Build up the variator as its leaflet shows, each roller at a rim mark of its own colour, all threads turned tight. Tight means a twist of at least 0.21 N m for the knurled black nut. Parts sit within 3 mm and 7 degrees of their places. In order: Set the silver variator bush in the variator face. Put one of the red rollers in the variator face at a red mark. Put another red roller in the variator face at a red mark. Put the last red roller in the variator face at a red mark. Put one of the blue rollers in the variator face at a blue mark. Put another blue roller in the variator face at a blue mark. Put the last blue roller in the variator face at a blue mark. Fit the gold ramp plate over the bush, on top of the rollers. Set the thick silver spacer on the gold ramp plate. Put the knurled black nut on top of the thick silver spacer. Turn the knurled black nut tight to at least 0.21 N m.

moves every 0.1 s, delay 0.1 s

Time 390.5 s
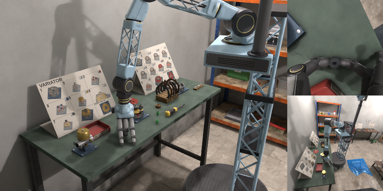C525 R473710584500600499519499402027t500472657i530621660m500523659r470621661e503532610

R500494500t500506498i500492506m500491497r500492506
R501488501i500492506r500492506
R501482502500499500500i500492505r500492505
R502471506500496500500t500506498i500492505r500492505
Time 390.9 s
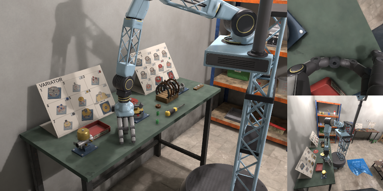C525 R473707584500600499519499402026t500473657i530612667m500522660r470612667e504530611

R504464513500493499500i500492505m500491496r500492505
R507459525500487500500i500492505r500492505
R511461537500481500500i500492504r500493504
R514467546500477500500
